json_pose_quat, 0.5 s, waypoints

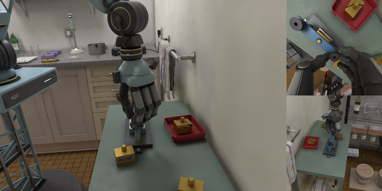R 671 -129 110, 0 0 -100, 83 -56 0, 27, tips 0 -26 176, 30 21 177, 0 25 179, -30 21 177. Camera 819 -663 403, -21 90 -38, 98 20 -5
{"arm": {"position": [0.671, -0.129, 0.110], "rotation": [0.001, -0.884, -0.468, -0.001], "gripper": 0.027, "thumb": [0.000, -0.026, 0.176], "index": [0.030, 0.021, 0.177], "middle": [0.000, 0.025, 0.179], "ring": [-0.030, 0.021, 0.177]}}

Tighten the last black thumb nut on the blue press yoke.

{"arm": {"position": [0.672, -0.127, 0.109], "rotation": [0.001, -1.000, -0.004, 0.000], "gripper": 0.012, "thumb": [0.000, -0.021, 0.174], "index": [0.030, 0.020, 0.177], "middle": [0.000, 0.019, 0.177], "ring": [-0.030, 0.020, 0.177]}}
